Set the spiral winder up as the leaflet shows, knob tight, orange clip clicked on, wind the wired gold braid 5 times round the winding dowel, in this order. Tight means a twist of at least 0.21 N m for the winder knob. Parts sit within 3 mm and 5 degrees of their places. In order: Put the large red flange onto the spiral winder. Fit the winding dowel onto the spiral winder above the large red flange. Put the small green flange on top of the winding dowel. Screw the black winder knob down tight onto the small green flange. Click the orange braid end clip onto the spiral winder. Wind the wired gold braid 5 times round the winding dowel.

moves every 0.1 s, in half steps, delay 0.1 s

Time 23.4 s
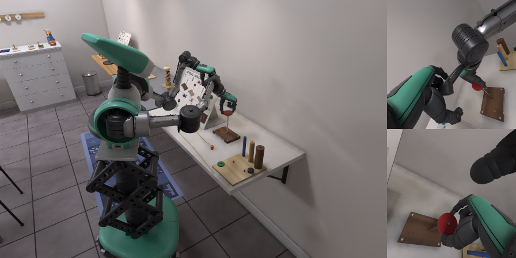C531 R544665573498600499596502528034t515512624i515577625m506545562r490543556l478542551e492628487 L522631590531595494410531532043t515493620i515413621m506457575r490460566l479461560e452667619

R503516493516500506500
R503522493522500507500
R501526494526500509500
R501528494527500508500
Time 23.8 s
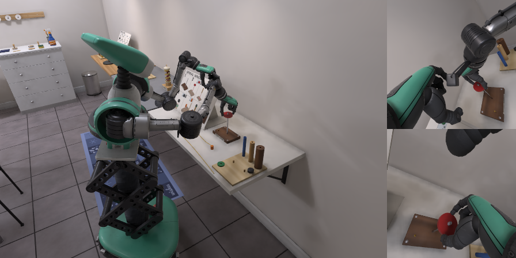C531 R544669573493599514596503528034t515512624i515577625m506545562r490543556l478542551e492634480 L522631590531595494410531532043t515493620i515413621m506457575r490460566l479461560e452667619

R501528494527500508500
R500528493527502508500
R499532496522502507500
R501540497511500505500
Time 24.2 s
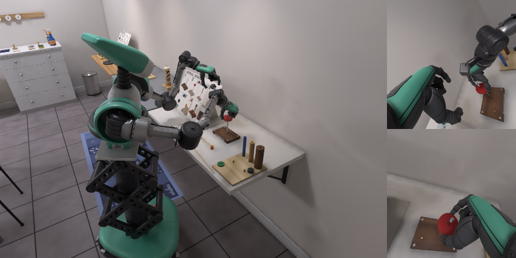C531 R544675572489594532596502528034t515512624i515577625m506545562r490543556l478542551e491642473 L522631590531595494410531532043t515493620i515413621m506457575r490460566l479461560e452667619

R499550498
R499562498e493520497
R499570498
R499572498
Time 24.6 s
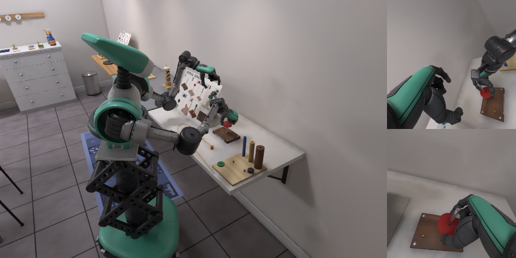C531 R544687572488594533596503528034t515512624i515577625m506545562r490543556l478542551e489647472 L522631590531595494410531532043t515493620i515413621m506457575r490460566l479461560e452667619

R497566499
R497550499
R500532500
hold
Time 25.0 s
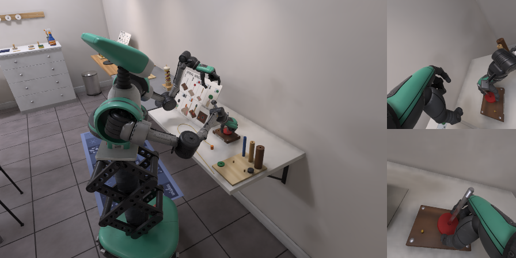C531 R544698572488594533596503528034t515513624i515578625m506545562r490543556l478542551e487652473 L522632590531595495410531532043t515493620i515413621m506457575r490460566l479461560e452667619

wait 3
R499500498
R499502498
R499506498
R500510500
